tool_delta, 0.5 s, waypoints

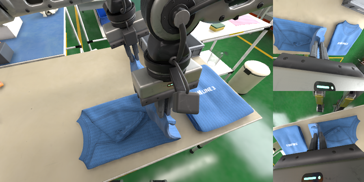R 64 264 141, 12 98 -12, -94 7 -33, 7. L -9 263 340, 20 98 7, 93 -21 32, 8. Base. Head 0 53. Camera 518, 0 80 60, 100 0 0

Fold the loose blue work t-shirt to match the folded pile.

R494564529502506499500 L501432519487499500499 B500500500
